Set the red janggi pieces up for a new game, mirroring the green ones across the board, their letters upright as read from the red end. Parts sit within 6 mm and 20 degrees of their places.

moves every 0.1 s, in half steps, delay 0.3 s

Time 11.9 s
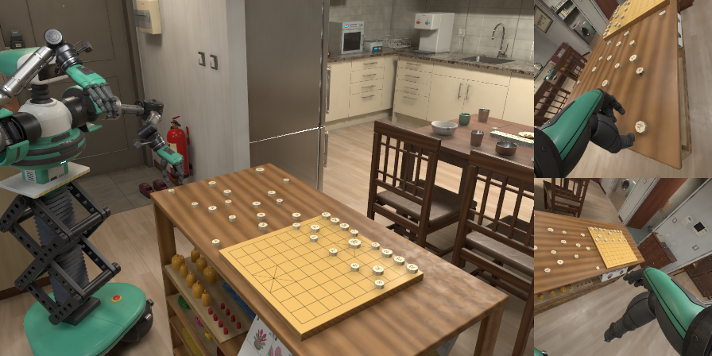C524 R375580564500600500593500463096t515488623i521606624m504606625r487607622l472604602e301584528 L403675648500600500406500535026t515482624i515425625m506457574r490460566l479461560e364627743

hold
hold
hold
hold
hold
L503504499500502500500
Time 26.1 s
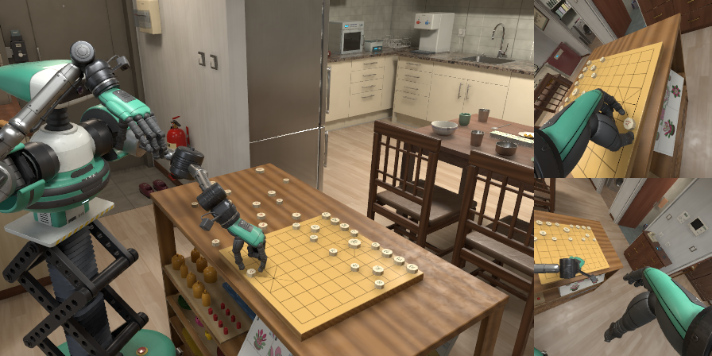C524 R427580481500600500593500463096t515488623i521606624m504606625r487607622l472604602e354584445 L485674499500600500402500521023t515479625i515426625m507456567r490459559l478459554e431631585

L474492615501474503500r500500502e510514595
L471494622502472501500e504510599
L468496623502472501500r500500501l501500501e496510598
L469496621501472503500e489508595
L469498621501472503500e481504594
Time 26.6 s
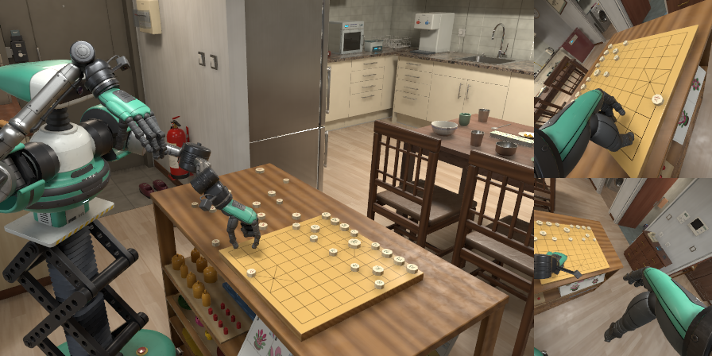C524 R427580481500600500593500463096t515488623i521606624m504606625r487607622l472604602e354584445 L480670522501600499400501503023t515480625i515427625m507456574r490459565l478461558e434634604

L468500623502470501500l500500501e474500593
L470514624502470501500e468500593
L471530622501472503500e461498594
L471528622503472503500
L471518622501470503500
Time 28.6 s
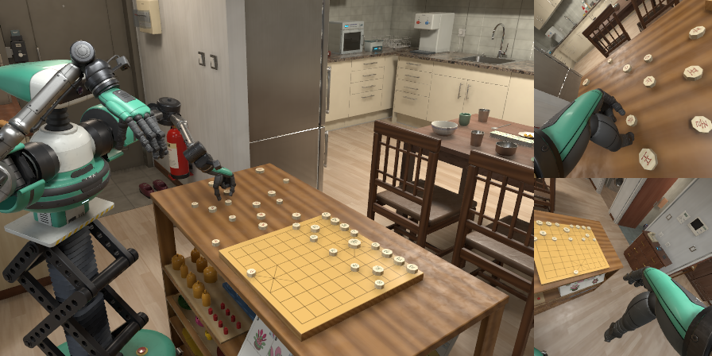C524 R427580481500600500593500463096t515488623i521606624m504606625r487607622l472604602e354584445 L458678618500600499427500432023t515480625i515427625m507456574r490459566l479461560e398611676

L504526502
L498518499
L500510500
L500504500
hold
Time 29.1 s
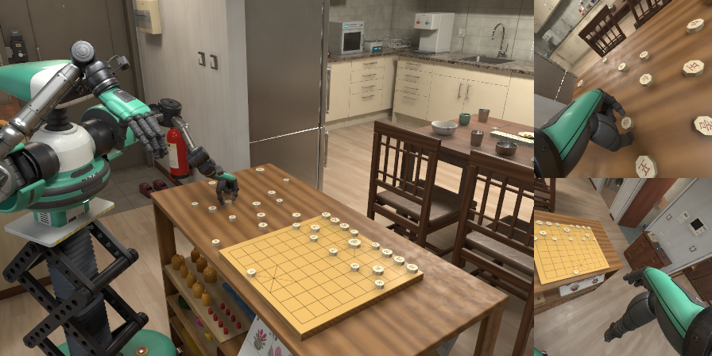C524 R427580481500600500593500463096t515488623i521606624m504606625r487607622l472604602e354584445 L460684619500600500424500434023t515480625i515427625m507456574r490459566l479461560e399612675

Lt501500500
hold
Lt501496500i500503500
L501500503t500494500i500505500
Li500505500
Lt500495500i500505500
Lt500495500i500505500
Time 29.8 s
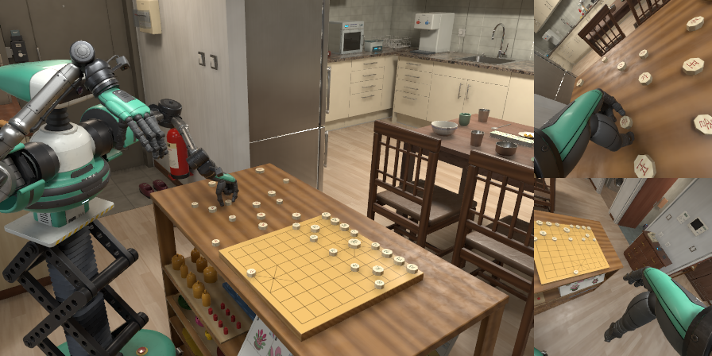C524 R427580481500600500593500463096t515488623i521606624m504606625r487607622l472604602e354584445 L460685619500600500425500434020t515478625i515429625m507456574r490459566l479461560e399613675

Lt500495500i500505500
Lt500494500i500506500
Lt500497499i500503499
L502498501t500492497i501507497m500500499r500500499l500500499
L500486500t501487496i502512496m500500497r500500497l501500497
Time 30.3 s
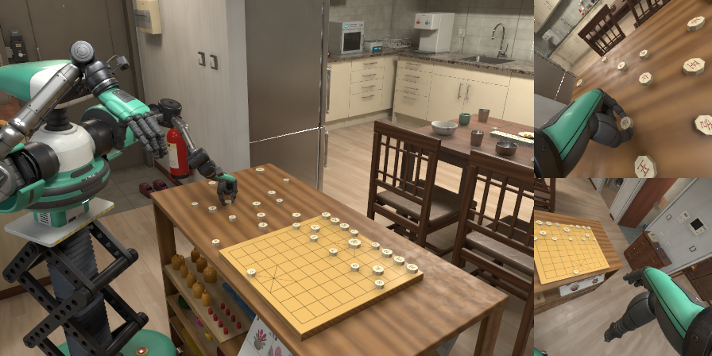C524 R427580481500600500593500463096t515488623i521606624m504606625r487607622l472604602e354584445 L460685620500600500425500434011t515472625i515435626m507456574r490459566l479461560e399613675

L501470498500502500500t501486496i502513496
L506466485500510500500m500500497r500500497l501500497
L514470467500522500500m500500497r500500497l500500498
L529478436500542500500m500500497l500500498
L542486409500560500500m500500497r500500497l500500498
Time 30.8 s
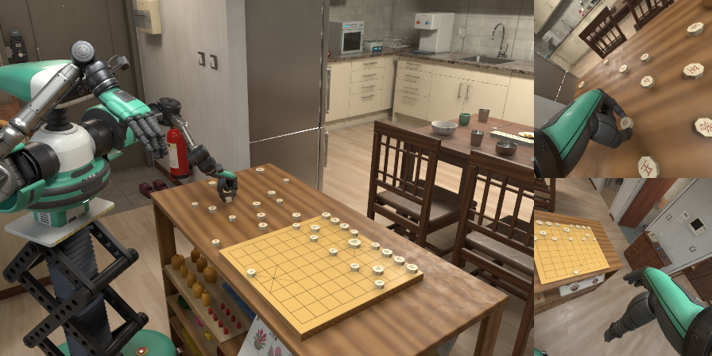C524 R427580481500600500593500463096t515488623i521606624m504606625r487607622l472604602e354584445 L460681619500600500424500435009t515471624i515437625m507456571r490459563l479461557e398611676

L549488393500570500500
L551488389500574500500m500500497r500499497l500499498e546542463
L553484388499574497500e548536457
L554480386499574497500m500500497l500499498e548536453
L552476385498576499500m500500497r499499498e552532442
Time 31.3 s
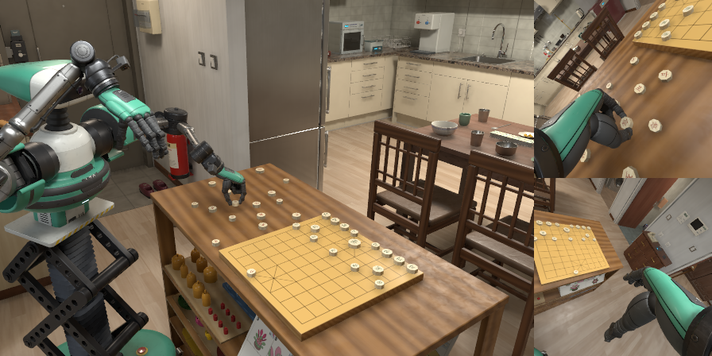C524 R427580481500600500593500463096t515488623i521606624m504606625r487607622l472604602e354584445 L470676597499600500402499480009t515471624i515437625m507456567r490460559l479460554e405620671

L552472385498576499500e553526435
L553484388498576499500m500499499r500499499l500499499e556524423
L553498388498574499500e553522414
L548506401497566497500e545516413
L538506418497554497500
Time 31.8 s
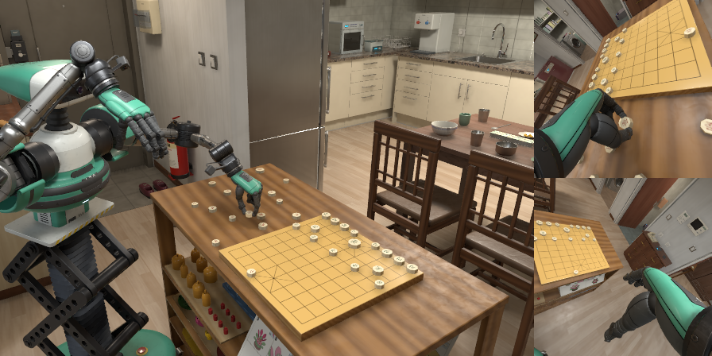C524 R427580481500600500593500463096t515488623i521606624m504606625r487607622l472604602e354584445 L484670566499600501413499549009t515471624i515437625m507456563r490458556l478459552e420629655

L523504449498534499500
L510504476498516499500
L505500493
L501500498
hold
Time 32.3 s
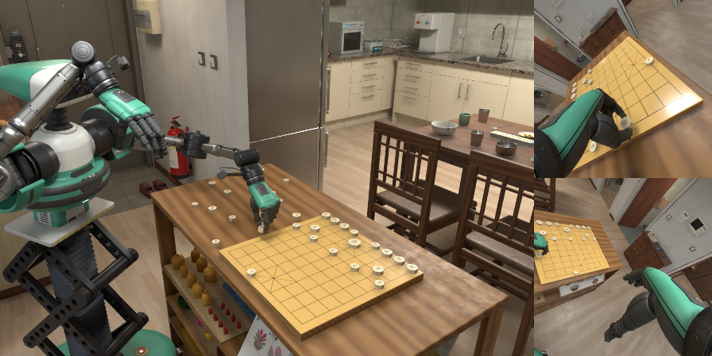C524 R427580480500600500593500463096t515488623i521606624m504606625r487607622l472604602e354584445 L493672545499600501445499584010t515471624i515437625m507455563r490458556l478458551e431633634

hold
L500500500
hold
L500502500
L501516503500498500500
L503530503500494500500
L503532503
L500524500
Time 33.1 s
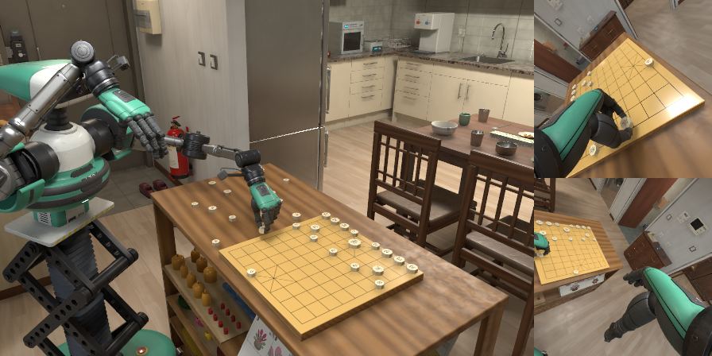C524 R427580481500600500593500463096t515488623i521606624m504606625r487607622l472604602e354584445 L493672544500600500446500584010t515471624i515437625m507455563r490458556l478458551e431633633

L500516500
L500510500
hold
hold
hold
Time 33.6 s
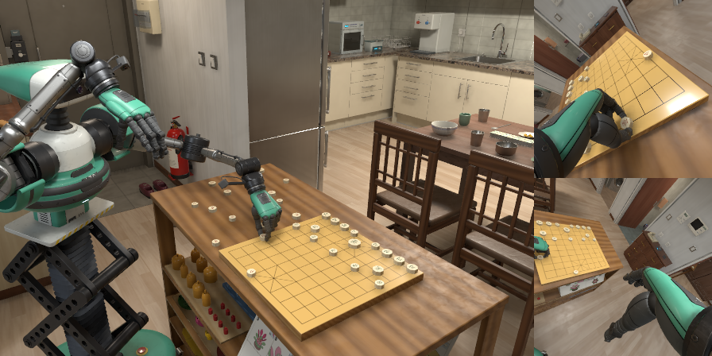C524 R427580481500600500593500463096t515488623i521606624m504606625r487607622l472604602e354584445 L494679544500600500444500583010t515471624i515437625m507455563r490458556l478458551e430635633

Lt501491498i501509498
L500506500t500497499i500503499
Lt500501500i500499500
L500504500t500501500i500499500
Lt500502500i500498500
L499500502t500503500i500498500
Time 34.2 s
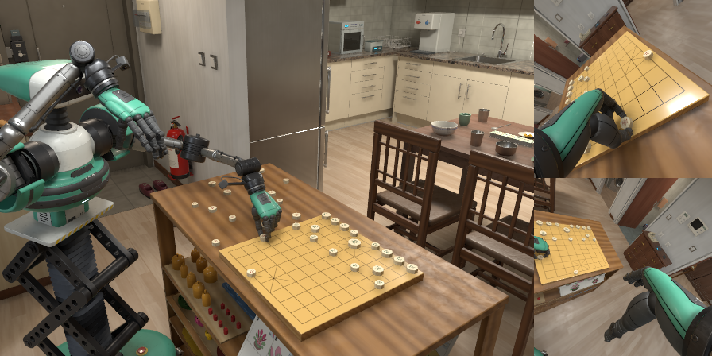C524 R427580481500600500593500463096t515488623i521606624m504606625r487607622l472604602e354584445 L494679544500600500444500583010t515471624i515436625m507455563r490458556l478458551e430635633

L499488502t500507500i500494500m500501502r500501502l500501501
L498472504t500512500i500489500m500501505r500503503
L498462516t500508500i500491500m499502507r500501506l501502505
L493462538500498500500i500496500m499501507r500501504l501501503
L488472571500494500500m500500506r500500503l501502504
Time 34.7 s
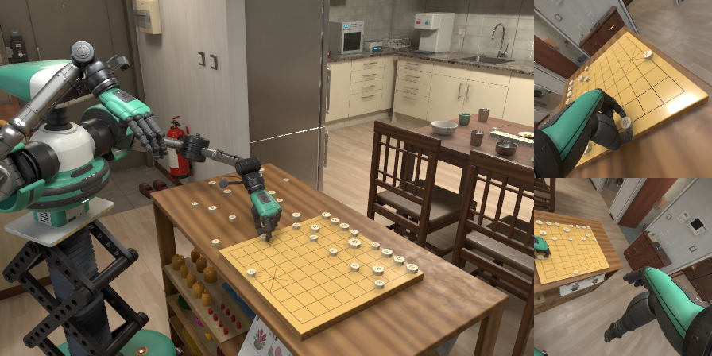C524 R427580481500600500593500463096t515488623i521606624m504606625r487607622l472604602e354584445 L494677544500600500444500583018t514476624i515431625m507455564r490459557l478459552e430635633

L484484602500492500500r500500502l501501503
L482492620500492500500m500500502r500500502
L481496624501492503500r500500502l500500502e444464594
L480512626501490503500r500500502
L482528627502490501500r500500502l500500501
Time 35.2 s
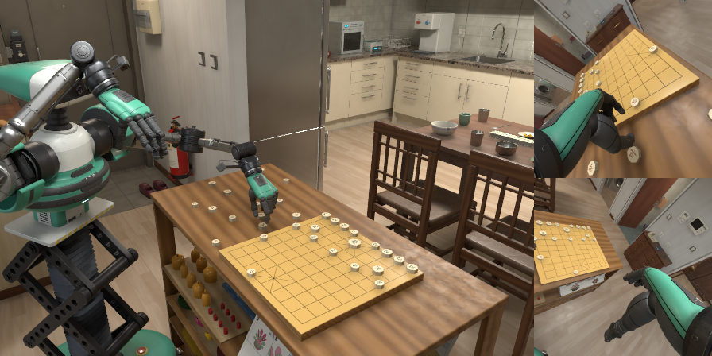C524 R427580481500600500593500463096t515488623i521606624m504606625r487607622l472604602e354584445 L492670562501600500440501580027t514483624i515424625m507456573r490460563l479461557e426631646

L482530627500492500500l500499501
L481526624499492502500
L484518610499492502500l500500501
L488512590500492500500
L494508556
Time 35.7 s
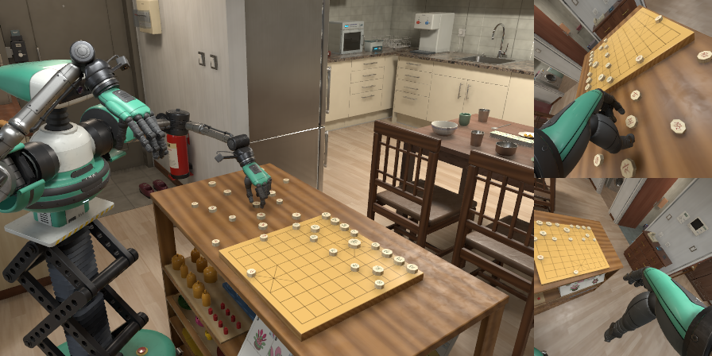C524 R427580481500600500593500463096t515488623i521606624m504606625r487607622l472604602e354584445 L487675597501600500433501574027t514483624i515425625m506457574r490460566l479461559e408620669

L496506524501498503500
L499504508
hold
hold
hold
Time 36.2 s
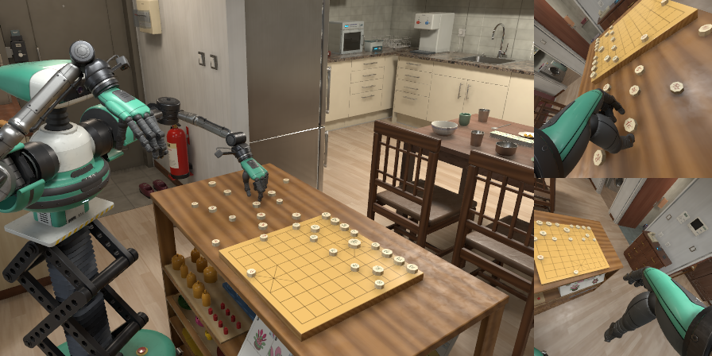C524 R427580481500600500593500463096t515488623i521606624m504606625r487607622l472604602e354584445 L485678615500600500430500571027t514483624i515425625m506457574r490460566l479461560e398610676

hold
L504514502500498500500
L506528500
L504530500
L504522502
L500514500
L498508499
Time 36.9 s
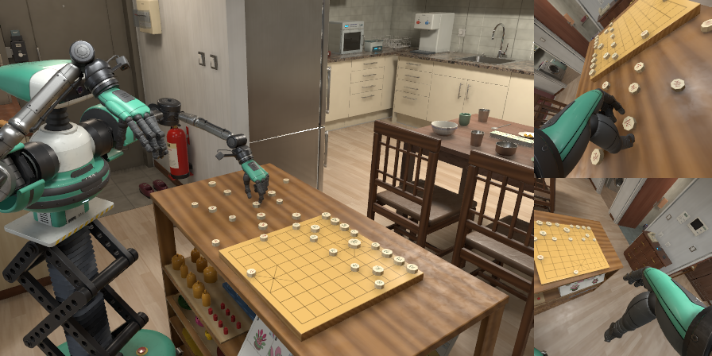C524 R427580481500600500593500463096t515488623i521606624m504606625r487607622l472604602e354584445 L486681615500600500429500570027t514483624i515425625m506457574r490460566l479461560e399612675

hold
hold
L500500500
hold
Lt501497500i500502500
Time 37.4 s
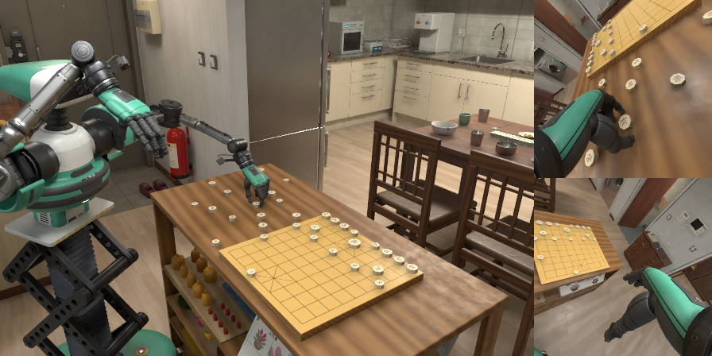C524 R427580481500600500593500463096t515488623i521606624m504606625r487607622l472604602e354584445 L486685615500600500429500570027t514483624i515425625m506457574r490460566l479461560e400613675

Lt501495500i500505500
L503498499501498498500
Lt500496500i500505500
L500500500500500500500t500497500i500505500
L500500500t500497500i500505500
Lt500497500i500505500
Lt500497500i500505500
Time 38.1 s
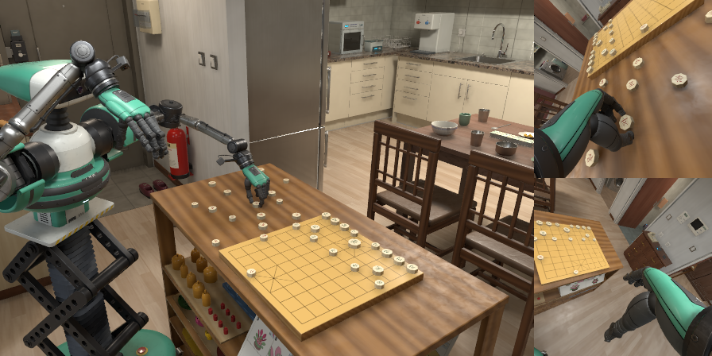C524 R427580481500600500593500463096t515488623i521606624m504606625r487607622l472604602e354584445 L486685615500600500428500570019t515477624i515430625m506457574r490460566l479461560e400613675

L500496500t500499500i500502499
L500484500t500494499i501507498m500500499r500500499l500499498
L499470497t501489498i502511497m500500497r500500497l501500497
L495468485t501487497i502511497l501500497
L492472468500502500500t501486497i501512497m500500497r500500497l501500497
L486480440500506500500m500500497r500500497
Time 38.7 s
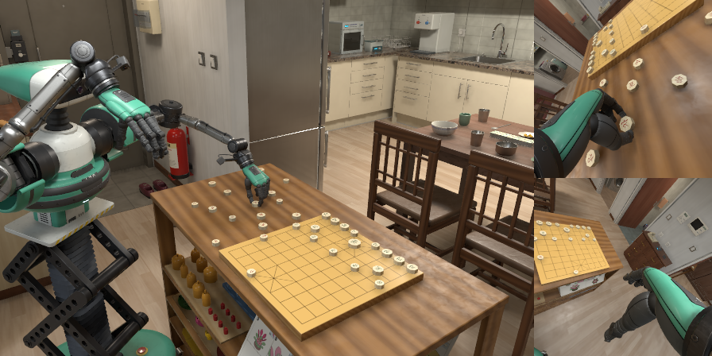C524 R427580481500600500593500463096t515488623i521606624m504606625r487607622l472604602e354584445 L486684615500600500429500570015t515476624i515434625m506457574r490460566l479461559e400613675

L481488414500508500500m500500497l500500498
L478492396500508500500m500500497r500500497l500500498
L475490388500508500500
L476484386500508500500m500500497r499499497l500499498e547540461
L476478386500508500500e550536453
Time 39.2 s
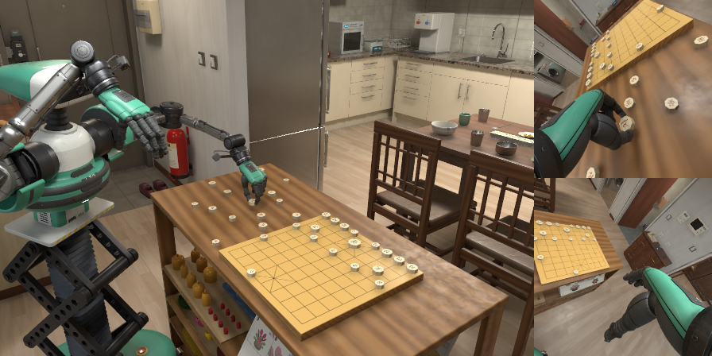C524 R427580481500600500593500463096t515488623i521606624m504606625r487607622l472604602e354584445 L483677602500600500431500572014t515474624i515435625m506457569r491460561l479461555e402615673

L476472386500510500500m500500497l500499498
L474470385498510499500
L474484385498508499500m500499498r500499499l500499499
L477498384500508500500
L479506385500508500500
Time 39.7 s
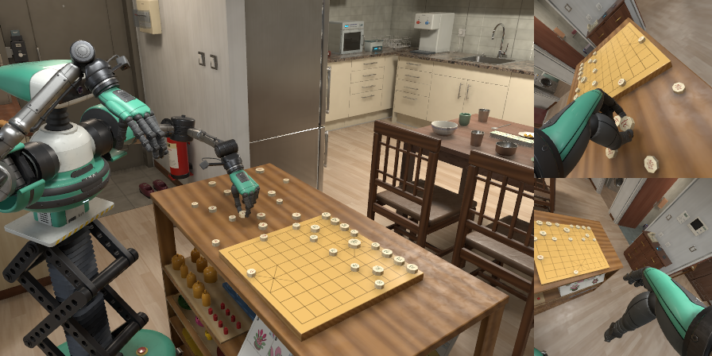C524 R427579481500600500593500463096t515488623i521606624m504606625r487607622l472604602e354584445 L477672571500600500437500578014t515474624i515435625m507457565r490459557l479460552e415626661

L477508389498508499500m500499500r500498499e539522417
L479508405498508499500
L484504424501506498500
L489502452
L494502478498502499500
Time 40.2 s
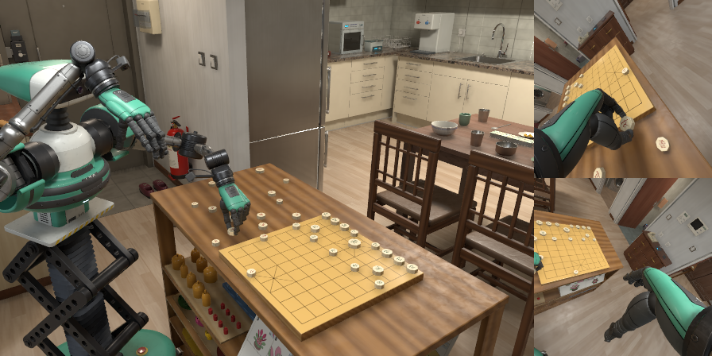C524 R427580481500600500593500463096t515488623i521606624m504606625r487607622l472604602e354584445 L469671539500600500444500583014t515474624i515435625m507455563r490458556l478459551e428635639

hold
hold
L500498500
hold
hold
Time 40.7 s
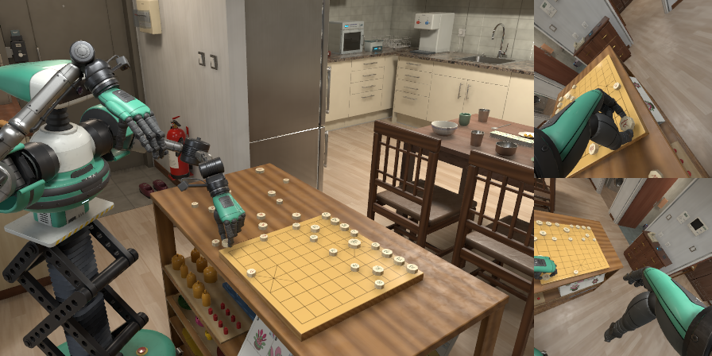C524 R427580481500600500593500463096t515488623i521606624m504606625r487607622l472604602e354584445 L467672527500600500447500585014t515474624i515435625m507455563r490457556l478459551e430637629

hold
L503512499
L503524497
L503528497
L501524498
L500516500
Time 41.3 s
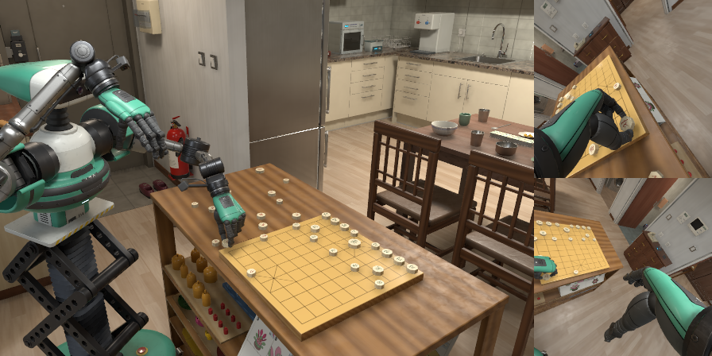C524 R427580481500600500593500463096t515488623i521606624m504606625r487607622l472604602e354584445 L467673527500600500447500585014t515474624i515435625m507455563r490457556l478459551e430638629

L499510502
hold
hold
hold
L500504500t500491498i502510498
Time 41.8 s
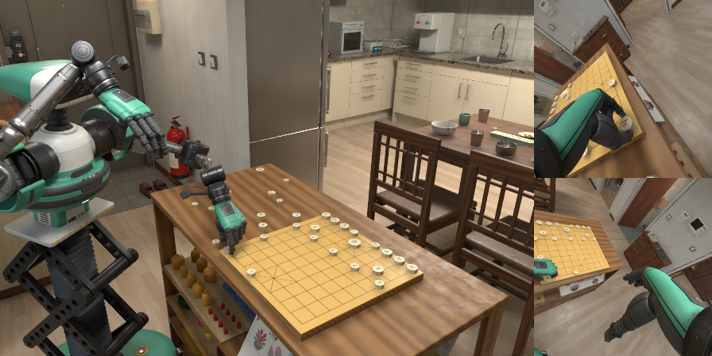C524 R427580481500600500593500463096t515488623i521606624m504606625r487607622l472604602e354584445 L467678527500600500447500585014t515474624i515435625m507455563r490457556l478459551e430640629

L500506500t500497499i501503499
L499504502t500501500i500499500
Lt500501500
L500502500t500502500i499498500
L500498500t500503500i500498500
L499486502t500506500i500493500m500501502r500501501l500501501
L498472504t500506500i500492500m500501505r500501502l500501504
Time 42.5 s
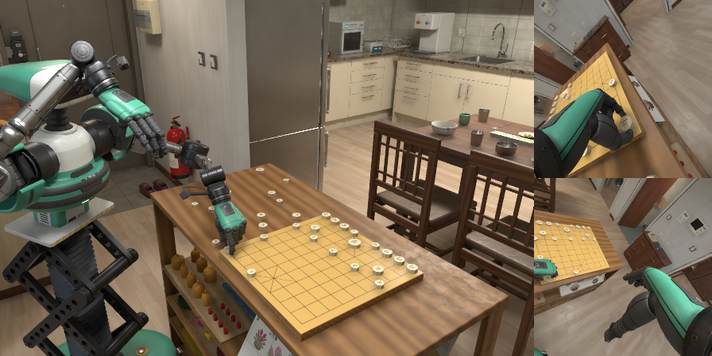C524 R427580481500600500593500463096t515488623i521606624m504606625r487607622l472604602e354584445 L467679527501600500447501585016t515475624i515433626m507455563r490457556l478459551e429640629

L498466514502508501500t500503500i500495500m500502507r500502506l500501503
L498468532502516501500i500499500m500501507r500501504l501501506
L496478561500532500500t500499500m500500506l501501504
L495488589500546500500r500500502l501501504
L495492606500556500500l500500502
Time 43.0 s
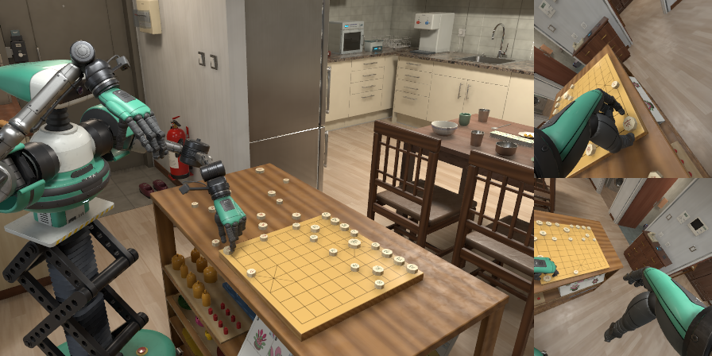C524 R427580481500600500593500463096t515488623i521606624m504606625r487607622l472604602e354584445 L467674528500600500449500586026t515482624i515425626m507456568r490459559l478460554e430638630

L494494614502560501500r500500502
L495510617501562503500r500500502
L495528617501562503500m500500501r500500502
L497530618501562503500r500500502
L497524616501562503500
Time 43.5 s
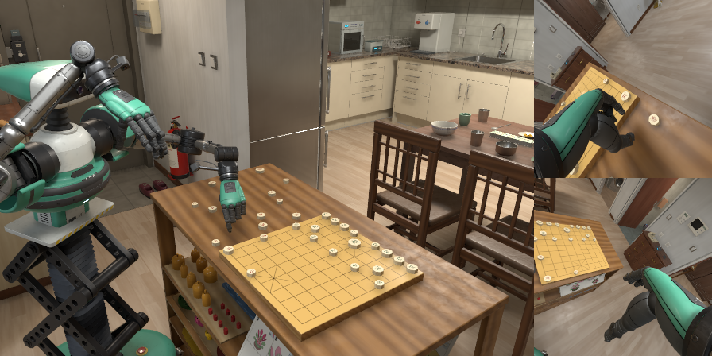C524 R427580481500600500593500463096t515488623i521606624m504606625r487607622l472604602e354584445 L467670552501600500489500599024t515481624i515426626m507456574r490459563l478461559e424633648

L497516601502554501500r500501501
L496512578502542501500e493486512
L497510549501526503500
L499508523502512501500
L499504508502506501500
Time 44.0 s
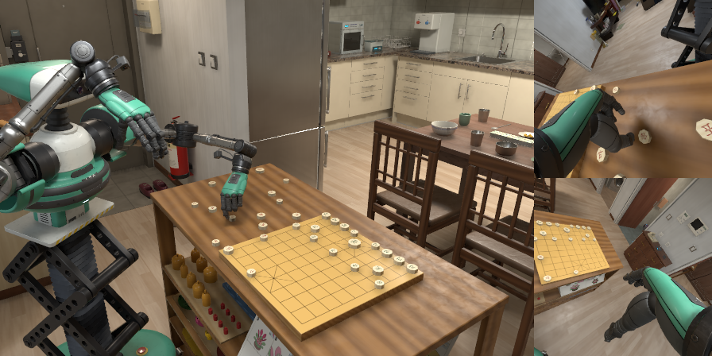C524 R427580481500600500593500463096t515488623i521606624m504606625r487607622l472604602e354584445 L466676582501600500543500590024t515481624i515426626m507457574r490459566l478461559e417630658

L500500504
hold
L500500500
hold
hold
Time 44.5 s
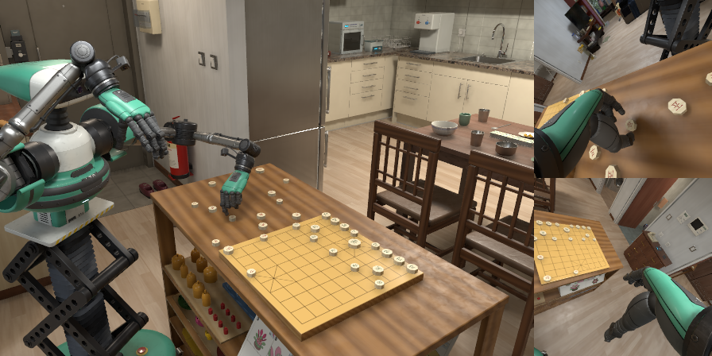C524 R427580481500600500593500463096t515488623i521606624m504606625r487607622l472604602e354584445 L465678589500600500555500584024t515481624i515426626m507457574r490460566l478461559e416629659

L502514496500496500500
L505528493500494500500
L504530495
L501524498
L498516499
L498508499
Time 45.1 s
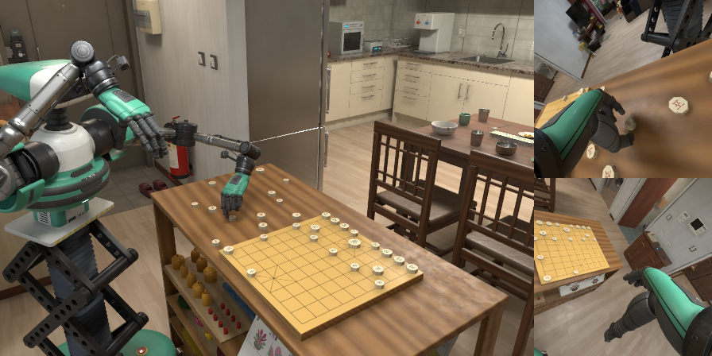C524 R427580481500600500593500463096t515488623i521606624m504606625r487607622l472604602e354584445 L466681589500600500553500585024t515481624i515426626m507457574r490460566l478461559e416630659

hold
L499502502
hold
hold
L500500500t500498500i500503500
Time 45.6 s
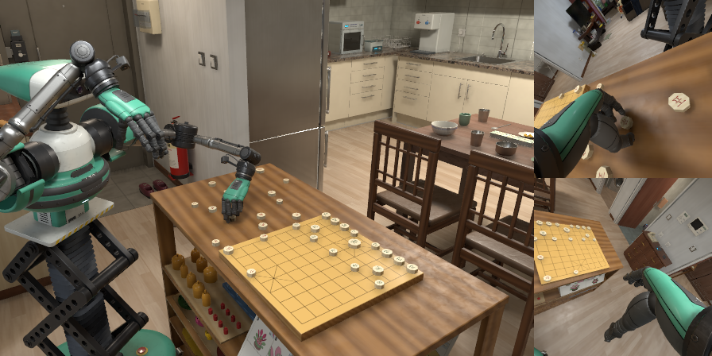C524 R427580481500600500593500463096t515488623i521606624m504606625r487607622l472604602e354584445 L466685588500600500552500585024t515481624i515426625m507457574r490460566l478461559e416631658

L499500497t500496500i500506500
Lt500496500
Lt500496500i500506500
Lt500496500i500506500
Li501507500
Lt500497500i501507499
Lt500496500i501507499
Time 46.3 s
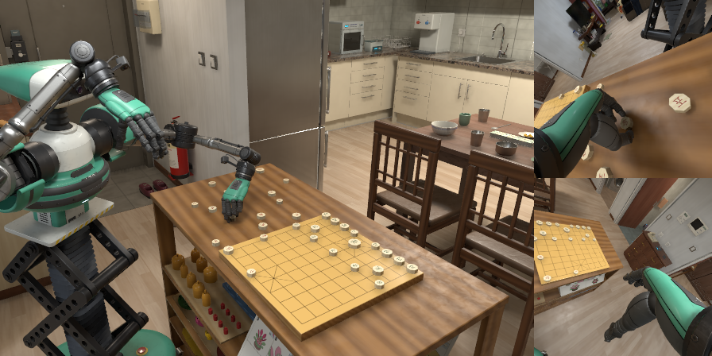C524 R427580481500600500593500463096t515488623i521606624m504606625r487607622l472604602e354584445 L466685588500600500552500585017t515476624i515431626m507457574r490460566l478461559e416631658

Li501506500
L500496500t500497499i500504499m500500499
L499484502t500492498i501509497m500500497r500499498l501500498
L501472498500498500500t501487496i502512495r500500497
L506468490500490500500i502511496m500500497r500500497l501500497
